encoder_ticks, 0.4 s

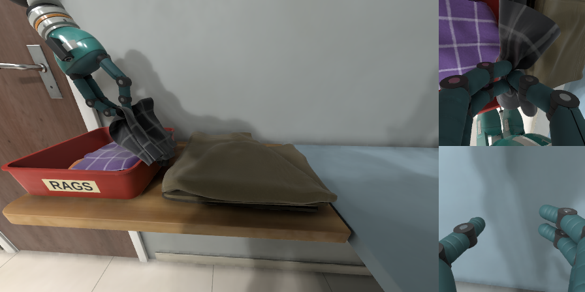R joints 108 80 -77 96 103 -91 0, 515 -312 158, -1 -1 -100, 77 64 -1, 59, tips 0 -39 146, 12 38 147, -12 38 147. L joints 126 129 -115 124 -62 59 -53, 357 384 113, 24 -44 -87, 41 -76 50, 0, tips 0 4 144, 12 -8 146, -12 -9 145. Torso joints 426. Base. Head 30 25. Camera 182 46 172, 78 45 -42, 50 -87 0
3272,2961,1169,3142,3215,1012,2051,59,0,-39,146,12,38,147,-12,38,147,3477,3521,734,3464,1342,2716,1450,0,0,4,144,12,-8,146,-12,-9,145,426,0,0,2048,2390,2332

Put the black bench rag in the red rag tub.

3273,2961,1169,3142,3214,1012,2051,60,0,-39,146,12,38,147,-12,38,147,3461,3546,717,3442,1351,2719,1389,0,0,-21,128,12,13,134,-12,12,135,426,0,0,2048,2390,2332
